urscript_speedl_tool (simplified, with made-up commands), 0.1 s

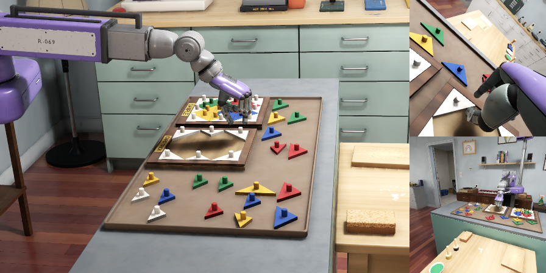R 47 617 1662, -1 100 0, 99 1 -15, 6, tips 15 30 122, 15 66 123, 7 36 86, -9 31 76, -18 32 67. Base. Camera 688, -2 37 93, 100 6 0

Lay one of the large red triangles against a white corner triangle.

speedl(in_tool([-0.141, 0.201, -0.001, 0.01, -0.03, -1.49]), a=5)
rq_move(236)
set_thumb([0.000, 0.000, 0.000])
set_index([0.000, 0.000, 0.000])
set_middle([0.000, 0.000, 0.000])
set_ring([0.000, 0.000, 0.000])
set_little([0.000, 0.000, 0.000])
set_base([0.000, 0.000, 0.00])
